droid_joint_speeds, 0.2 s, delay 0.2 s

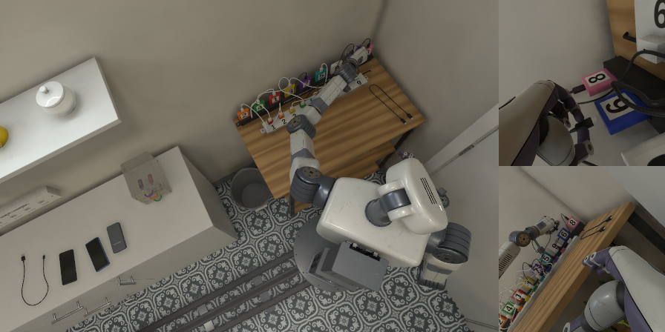R joints -14 16 -6 95 116 -49 -16, 417 -86 842, -3 100 2, 100 3 1, 96, tips 15 -12 123, 21 106 124, 4 106 125, -13 107 122, -28 104 102. L joints 52 24 -41 56 12 -25 -42, 841 295 948, 73 56 -38, -60 80 2, 2, tips 18 -34 106, 19 -58 108, 7 -45 65, -10 -42 57, -22 -41 52. Torso joints 723. Base. Camera -201 157 2256, 23 25 -94, 42 -90 -13

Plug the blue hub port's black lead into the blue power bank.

[0.00, 0.00, 0.00, 0.00, 0.00, 0.00, 0.00, 0.00, 0.000, 0.000, 0.000, 0.000, 0.000, 0.000, 0.000, 0.000, 0.000, 0.000, 0.000, 0.000, 0.000, 0.000, 0.000, 0.04, 0.13, -0.25, -0.02, 0.24, 0.30, -0.15, 1.00, 0.000, 0.000, 0.000, 0.000, 0.000, 0.000, 0.000, 0.000, 0.000, 0.000, 0.000, 0.000, 0.000, 0.000, 0.000, 0.000, 0.000, 0.000, 0.00]
